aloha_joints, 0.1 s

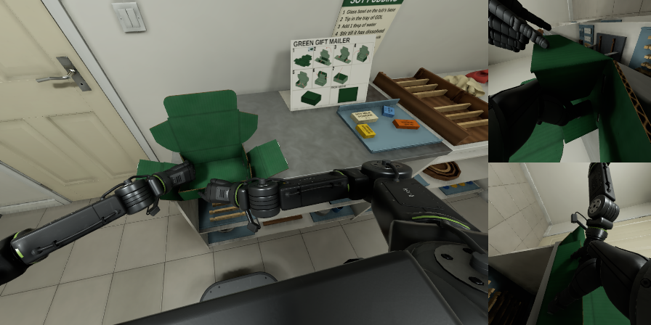R joints 52 41 -87 134 9 -52 16, 394 18 49, 58 10 -81, 14 97 22, 60, tips 13 -11 103, 14 87 105, 5 36 62, -8 34 56, -18 33 50. L joints 46 55 -75 120 15 -26 -20, 511 101 44, 84 -2 -53, 3 100 0, 0, tips 19 -32 105, 14 -41 104, 5 -38 53, -9 -36 47, -19 -35 43. Torso joints 711. Base. Head -12 52. Camera 126 -15 534, 60 -13 -79, -21 -98 0
[0.811, 0.966, -1.310, 2.089, 0.262, -0.459, -0.352, 0.00, 0.019, -0.032, 0.105, 0.014, -0.041, 0.104, 0.005, -0.038, 0.053, -0.009, -0.036, 0.047, -0.019, -0.035, 0.043, 0.907, 0.710, -1.515, 2.334, 0.158, -0.910, 0.280, 0.74, 0.013, -0.011, 0.103, 0.014, 0.087, 0.105, 0.005, 0.036, 0.062, -0.008, 0.034, 0.056, -0.018, 0.033, 0.050, 0.711, 0.000, 0.000, 0.000, -0.209, 0.906]

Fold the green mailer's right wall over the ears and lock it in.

[0.860, 0.889, -1.329, 2.013, 0.303, -0.475, -0.369, 0.00, 0.025, -0.070, 0.080, 0.023, -0.009, 0.078, 0.005, -0.038, 0.053, -0.009, -0.036, 0.047, -0.018, -0.035, 0.043, 0.952, 0.768, -1.511, 2.285, 0.235, -0.803, 0.245, 0.76, 0.013, -0.010, 0.103, 0.012, 0.090, 0.104, 0.005, 0.036, 0.062, -0.008, 0.034, 0.056, -0.017, 0.033, 0.050, 0.711, 0.000, 0.000, 0.000, -0.209, 0.906]
